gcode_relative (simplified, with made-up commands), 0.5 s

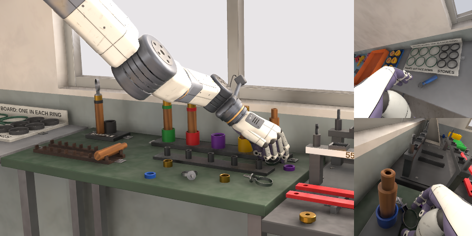R 290 -794 818, 25 -32 -91, -74 -67 3, 27, tips 15 17 124, 15 76 126, 7 44 74, -10 40 66, -22 39 60. L 609 -5 1147, 0 0 -100, -100 0 0, 96, tips 15 12 123, 21 -106 124, 4 -106 125, -13 -107 122, -28 -104 102. Base. Camera -955 -277 1220, 95 -21 -22, -23 -97 -3

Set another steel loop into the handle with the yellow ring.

T1 G91 G1 X0.2 Y0.0 Z-1.5 A0.0 B0.0 C0.0 S6.4
T1 M100 (thumb) 0.1 3.2 0.1
T1 M100 (index) 0.5 -6.5 -1.3
T1 M100 (little) 0.4 0.0 -1.1
